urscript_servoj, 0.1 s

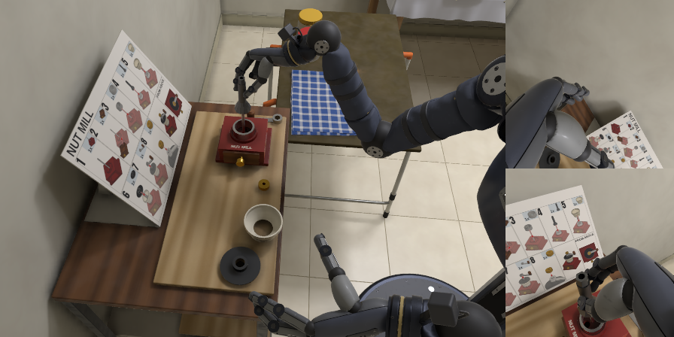R joints 29 19 24 115 16 -95 50, 572 -423 224, 54 38 -75, 58 -82 0, 12, tips 15 32 124, 24 59 125, 6 59 125, -10 43 56, -22 42 51. L joints 34 20 -15 137 23 -84 119, 535 100 362, 54 -84 -9, -79 -54 29, 96, tips 15 12 123, 21 -106 124, 4 -106 125, -13 -107 122, -28 -104 102. Torso joints 709. Base. Camera 598 330 900, -4 -60 -80, -100 7 -1
servoj([0.4996, 0.3351, 0.4249, 2.0003, 0.2726, -1.6648, 0.8686]) # right
rq_move(223) # right
set_thumb([0.015, 0.032, 0.124]) # right
set_index([0.024, 0.059, 0.125]) # right
set_middle([0.006, 0.059, 0.125]) # right
set_ring([-0.010, 0.043, 0.056]) # right
set_little([-0.022, 0.042, 0.051]) # right
servoj([0.6016, 0.3510, -0.2603, 2.3850, 0.4053, -1.4653, 2.0803]) # left
rq_move(0) # left
set_thumb([0.015, 0.012, 0.123]) # left
set_index([0.021, -0.106, 0.124]) # left
set_middle([0.004, -0.106, 0.125]) # left
set_ring([-0.013, -0.107, 0.122]) # left
set_little([-0.028, -0.104, 0.102]) # left
set_torso([0.709])
set_base([0.000, 0.000, 0.0000])

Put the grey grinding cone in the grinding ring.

servoj([0.4571, 0.3227, 0.4331, 1.9993, 0.2767, -1.6214, 0.8520]) # right
rq_move(255) # right
set_thumb([0.017, 0.045, 0.120]) # right
set_index([0.023, 0.052, 0.123]) # right
set_middle([0.006, 0.053, 0.123]) # right
set_ring([-0.011, 0.042, 0.056]) # right
set_little([-0.021, 0.042, 0.051]) # right
servoj([0.6012, 0.3514, -0.2598, 2.3859, 0.4056, -1.4655, 2.0804]) # left
